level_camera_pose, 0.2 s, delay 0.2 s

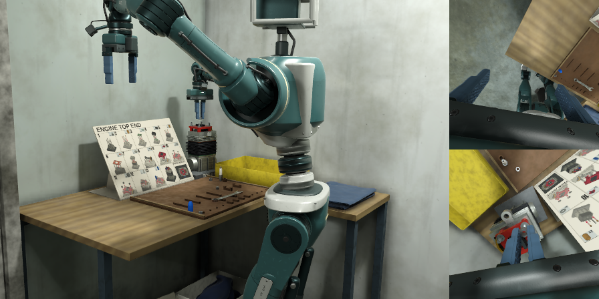R -106 232 2116, 1 100 -1, -88 0 -47, 12. L -288 47 1349, 0 100 0, 34 0 94, 110. Base. Camera 1330, 0 18 98, 100 -2 0
R473558779501600499412500453012 L428512587500600500534500594110 B500500500

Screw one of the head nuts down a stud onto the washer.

R473559781500600501412501452000
